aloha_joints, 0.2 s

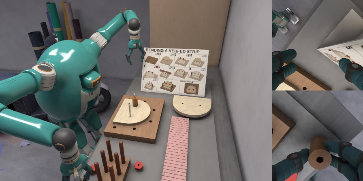R joints 88 104 -88 104 -79 68 -37, 410 -484 58, 0 0 -100, -58 -82 0, 18, tips 0 -17 144, 12 18 145, -12 18 146. L joints 151 104 -112 139 -64 89 105, 302 288 225, 0 0 -100, 69 73 0, 62, tips 0 40 146, 12 -39 147, -12 -39 147. Torso joints 440. Base. Camera 821 -776 739, -38 76 -53, 91 42 -6
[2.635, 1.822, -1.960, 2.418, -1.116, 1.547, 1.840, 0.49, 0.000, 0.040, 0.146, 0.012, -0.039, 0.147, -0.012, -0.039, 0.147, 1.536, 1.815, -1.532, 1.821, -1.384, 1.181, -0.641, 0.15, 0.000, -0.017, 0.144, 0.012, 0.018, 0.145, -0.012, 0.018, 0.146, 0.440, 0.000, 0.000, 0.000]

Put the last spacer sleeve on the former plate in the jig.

[2.635, 1.822, -1.960, 2.418, -1.116, 1.547, 1.840, 0.49, 0.000, 0.040, 0.146, 0.012, -0.038, 0.147, -0.012, -0.039, 0.146, 1.536, 1.815, -1.532, 1.820, -1.384, 1.181, -0.641, 0.03, 0.000, 0.001, 0.136, 0.012, 0.002, 0.140, -0.012, 0.002, 0.140, 0.440, 0.000, 0.000, 0.000]
